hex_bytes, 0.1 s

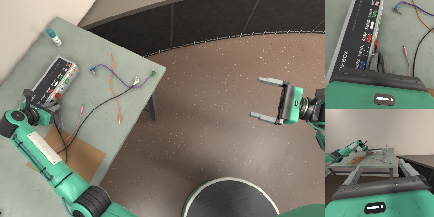R 290 713 266, -95 7 30, 29 -5 95, 110. L -456 916 308, 22 80 55, 90 6 -43, 13. Camera 959, -1 95 31, 100 1 0

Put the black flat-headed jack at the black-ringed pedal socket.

8008008008008008000007FF80C7D88287FE7FAE2B
